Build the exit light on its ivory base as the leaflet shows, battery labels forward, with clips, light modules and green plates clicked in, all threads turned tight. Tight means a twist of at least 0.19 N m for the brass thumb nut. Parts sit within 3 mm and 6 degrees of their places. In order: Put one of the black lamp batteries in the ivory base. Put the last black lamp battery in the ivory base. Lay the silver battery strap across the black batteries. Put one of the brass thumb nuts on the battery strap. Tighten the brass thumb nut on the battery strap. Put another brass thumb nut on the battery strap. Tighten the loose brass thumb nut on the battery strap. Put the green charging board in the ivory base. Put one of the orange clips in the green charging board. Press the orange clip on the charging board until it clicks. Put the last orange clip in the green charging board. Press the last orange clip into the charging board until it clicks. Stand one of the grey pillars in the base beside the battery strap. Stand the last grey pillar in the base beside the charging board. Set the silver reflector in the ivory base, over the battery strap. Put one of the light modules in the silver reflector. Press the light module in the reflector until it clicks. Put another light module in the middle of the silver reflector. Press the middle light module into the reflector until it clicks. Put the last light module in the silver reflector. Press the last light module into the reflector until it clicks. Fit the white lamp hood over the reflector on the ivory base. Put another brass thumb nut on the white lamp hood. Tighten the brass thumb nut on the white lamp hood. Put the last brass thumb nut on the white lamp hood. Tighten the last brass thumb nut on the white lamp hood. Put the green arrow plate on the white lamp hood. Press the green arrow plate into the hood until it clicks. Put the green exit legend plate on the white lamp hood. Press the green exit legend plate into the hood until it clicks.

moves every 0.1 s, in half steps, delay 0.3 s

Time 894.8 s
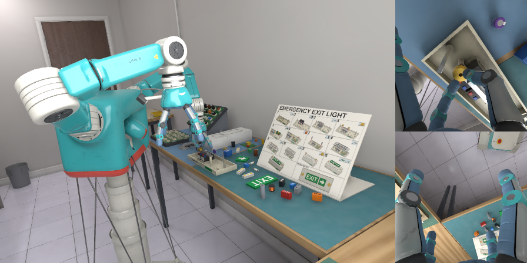C514 R485542423500600500569500572126t500427623i572500623m500572623r428500623e424504387 L495600582500600500576500564011t500512624i596500609m500488623r404500608e478499634

L498506501499480498500e504500494
L498506501500566500500
L498506501500608500500
L499506503500616500500t500500499e503508501
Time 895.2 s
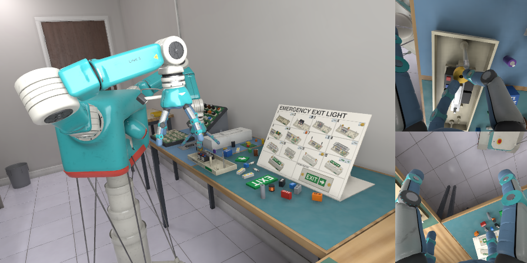C514 R485542423500600500569500572126t500427623i572500623m500572623r428500623e424504387 L495601582500600500515500599011t500512624i596500609m500488623r404500608e478498632

L499506503501618502500t500501499
L499506503501620502500
L499504503500618500500m500498502e502508504
L498504505500616500500m500498501
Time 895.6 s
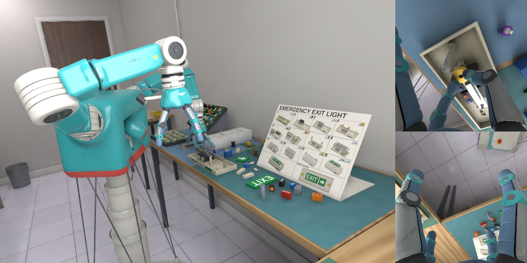C514 R485542423500600500569500572126t500427623i572500623m500572623r428500623e424504387 L495601581500600500585500552011t500512623i596500609m500488622r404500608e478499633

L500504504500618500500t500495498i499500501m500505498r502500502e502504499
L500504504500610500500t500491496i495500504m500511494r504500503
L502504504500570500500t500488494m500516491r505500504
L499502503500526500500t500490494i495500504m500513492r505500504
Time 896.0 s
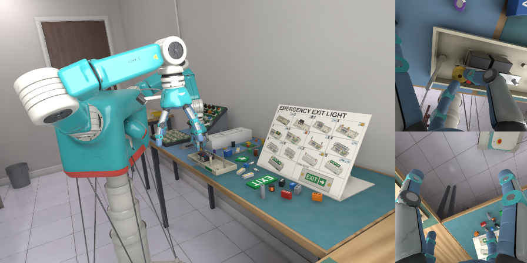C514 R485542423500600500569500572126t500427623i572500623m500572623r428500623e424504387 L494601581500600500598500480011t500513622i596500609m500489622r404500608e478500634

Lt500504503i504500497m500490506r497500498
Lt500505503
Lr496500497
Lt500504502
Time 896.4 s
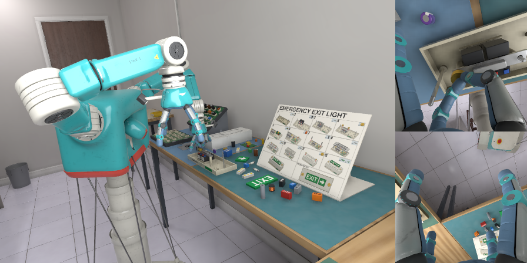C514 R485542423500600500569500572126t500427623i572500623m500572623r428500623e424504387 L495601581500600499581499442000t500509621i591500613m500499616r409500612e478500634

L500498500500500500500t500504502m500494503
Lt500505502m500493503
Lm500493503
Lt500500499m500493503
Lt500498499m500493503
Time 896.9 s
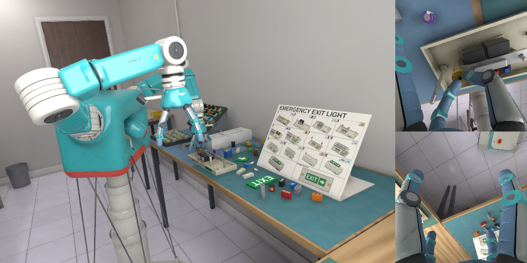C514 R485542423500600500569500572126t500427623i572500623m500572623r428500623e424504387 L495601581501600499582499442009t500513623i596500609m500491622r404500609e478500634

L496500502500500500500m500492503
L495494503500466500500
L494486505501420502500m500491503
L497488504501394502500e496488497
L498494501502386499500m500502500
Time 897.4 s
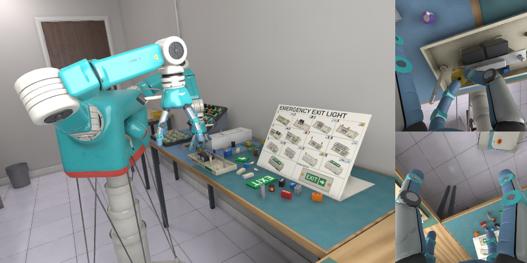C514 R485542423500600500569500572126t500427623i572500623m500572623r428500623e424504387 L495601581501600499582499443010t500513623i596500609m500490622r404500609e478500634

L497498499502386499500m500505499
L497498499500384500500e501496493
L498500501500384500500m500503499e500506504
L500500500500386500500
